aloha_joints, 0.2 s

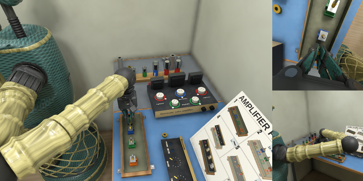R joints 137 70 47 133 -78 -81 -32, 522 -322 55, 0 0 -100, -100 2 0, 7. Torso joints 513. Base. Camera 526 -875 685, 5 76 -64, 99 -11 -5
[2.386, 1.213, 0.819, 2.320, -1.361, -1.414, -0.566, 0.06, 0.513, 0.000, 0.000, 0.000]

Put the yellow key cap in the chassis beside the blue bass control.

[2.386, 1.214, 0.818, 2.319, -1.362, -1.415, -0.567, 0.15, 0.512, 0.000, 0.000, 0.000]
